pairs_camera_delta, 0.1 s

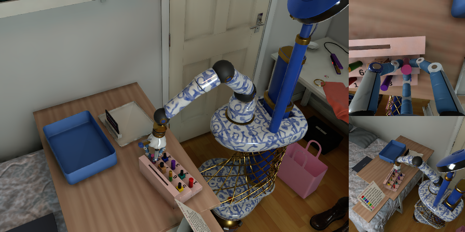R -100 199 1566, -18 79 59, -11 -61 78, 14, tips 0 -17 145, 14 6 145, -12 6 142. Base. Camera 1326, 2 -72 -69

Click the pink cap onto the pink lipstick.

position x=-1 y=+11 z=+9 rotation rx=+0.2 ry=+0.1 rz=-0.2 grip=-14 thumb thumb_x=+0 thumb_y=+22 thumb_z=-12 index index_x=-29 index_y=-15 index_z=-21 middle middle_x=+25 middle_y=-13 middle_z=-16 | base forward=+0 left=+0 turn_left=+0.0
